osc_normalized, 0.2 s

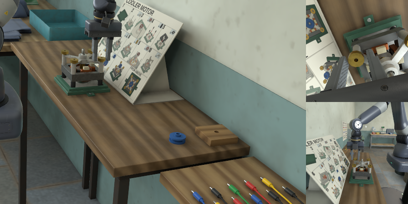R 487 199 937, 0 0 -100, -100 2 0, 35. Camera -128 -1303 1442, 45 81 -37, 89 -44 10

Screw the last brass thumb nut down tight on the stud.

[0.002, -0.003, -0.001, -0.005, -0.003, 0.629, 0.37]
